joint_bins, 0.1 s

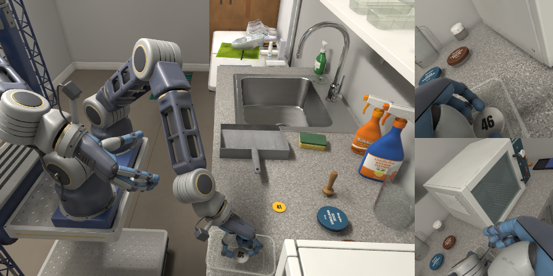R joints 19 -36 -31 140 45 34 19, 450 -296 343, 79 52 -32, 41 -84 -37, 81, tips 13 -10 103, 18 89 104, 3 90 105, -11 90 102. L joints -31 44 28 95 94 -37 -52, 646 -314 50, 3 -30 -95, -99 -11 0, 21, tips 14 -15 91, 14 -61 92, 5 -37 54, -8 -35 49. Torso joints 551. Camera 587 -703 702, -4 79 -61, 100 5 0

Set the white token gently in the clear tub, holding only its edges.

128 128 128 128 128 128 128 255 128 128 128 128 128 128 128 128 128 128 128 128 127 130 127 129 125 129 132 19 128 128 128 128 128 128 128 128 128 128 128 128 128
